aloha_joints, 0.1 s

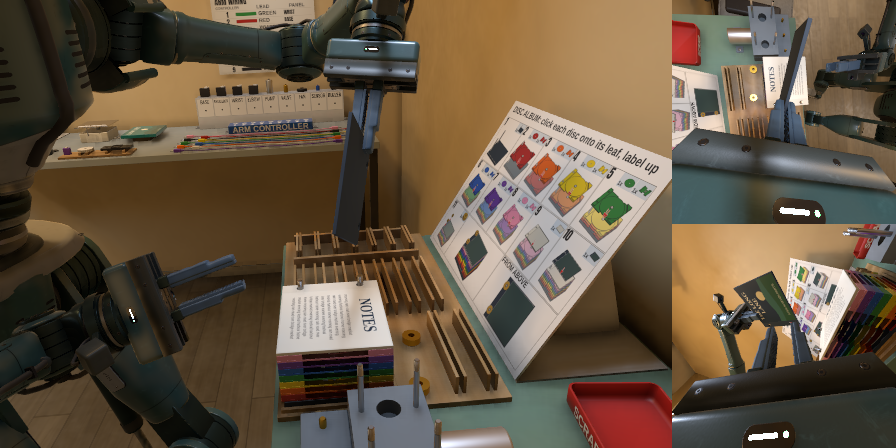R joints 34 34 -107 116 94 75 -2, 333 -1 156, 84 48 25, 38 -19 -90, 20. L joints 71 48 -58 102 102 -87 -33, 455 140 278, -3 -50 -86, -100 -6 7, 3. Torso joints 405. Base. Camera 603 -435 421, -28 88 -39, 96 29 -5
[1.247, 0.836, -1.017, 1.787, 1.774, -1.521, -0.576, 0.03, 0.595, 0.587, -1.870, 2.021, 1.648, 1.302, -0.026, 0.18, 0.405, 0.000, 0.000, 0.000]

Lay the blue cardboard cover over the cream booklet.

[0.991, 1.046, -0.861, 1.939, 2.067, -1.354, -0.901, 0.00, 0.716, 0.662, -1.951, 1.989, 1.382, 1.252, -0.108, 0.18, 0.405, 0.000, 0.000, 0.000]
